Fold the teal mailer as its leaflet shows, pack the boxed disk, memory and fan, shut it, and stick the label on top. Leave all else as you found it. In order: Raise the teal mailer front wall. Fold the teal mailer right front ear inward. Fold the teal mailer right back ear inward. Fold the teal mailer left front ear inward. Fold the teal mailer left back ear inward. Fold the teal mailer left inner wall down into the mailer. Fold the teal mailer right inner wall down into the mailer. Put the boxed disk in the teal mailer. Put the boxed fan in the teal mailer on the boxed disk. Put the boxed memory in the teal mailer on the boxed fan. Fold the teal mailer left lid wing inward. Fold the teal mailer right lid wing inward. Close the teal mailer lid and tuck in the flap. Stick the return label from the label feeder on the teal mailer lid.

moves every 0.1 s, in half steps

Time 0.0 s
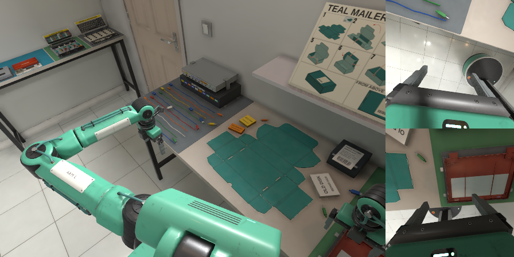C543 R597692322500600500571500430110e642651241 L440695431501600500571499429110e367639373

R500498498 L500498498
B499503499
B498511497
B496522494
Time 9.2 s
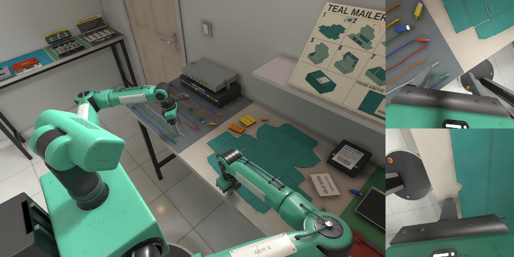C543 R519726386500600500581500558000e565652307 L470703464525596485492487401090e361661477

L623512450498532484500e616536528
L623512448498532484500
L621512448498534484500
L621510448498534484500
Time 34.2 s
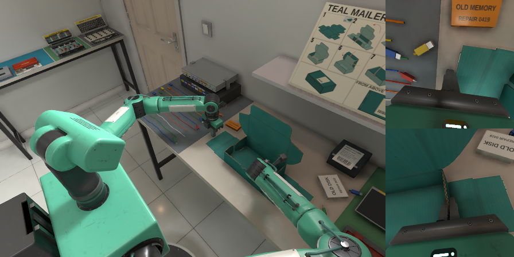C543 R569722399548580537560501420003e567648294 L508725471500600500560500420000e415674479

L512504485
L509504489
L507502489
hold
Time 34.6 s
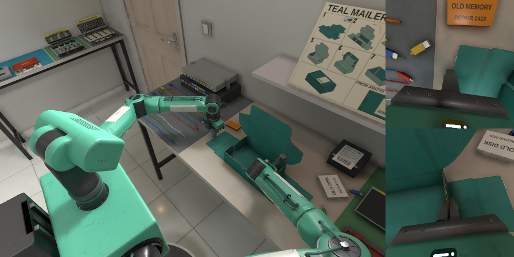C543 R569722399548580537560501420003e567648294 L509725470499600501560501420000e416673479

hold
L507498491
L507490491498500498500
L507482491493500495500
L509472489489500491500
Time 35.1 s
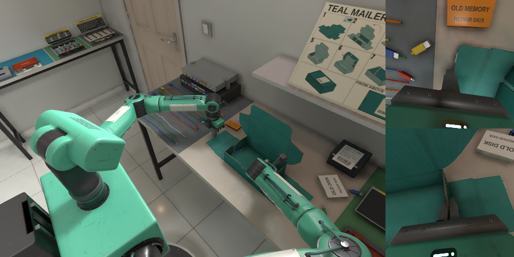C543 R569722399548580536560501420003e567648294 L509723470501600499560498420000e416673479

L510466485480500484500
L512462483474500479500
L517464476469500475500
L521464470467500473500
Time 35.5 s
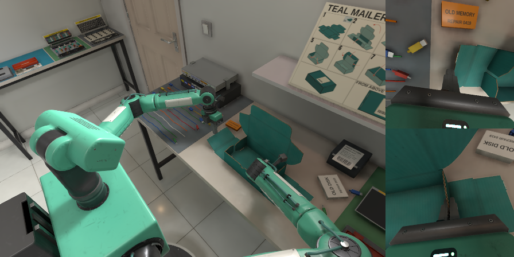C543 R569722399548580536560501420003e567648294 L511716468514597481559476423000e411674480

L528466461465500474500
L531472456467502475500
L533482454476500481500
L533488456485500488500
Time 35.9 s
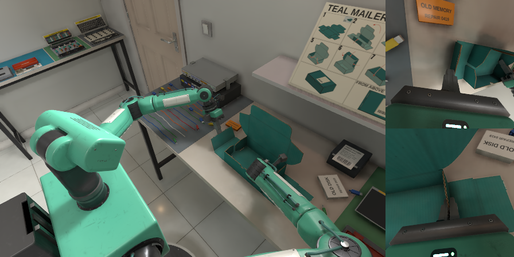C543 R569722399548580536560501420003e567648294 L516711461527589464553454429000e408678479

L530500461493500495500
L523516467502500504500
L510532483515500510500
L502540496524500517500e534488496
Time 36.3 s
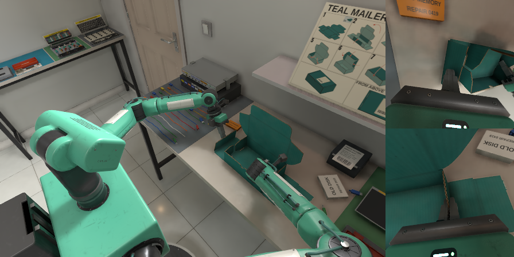C543 R569723399548580536560501420003e567648294 L520714455526590465554456428000e413679478

L494544505533500527500e544480495
L491542511542500532500
L489542511542500532500
L493538509537500526500
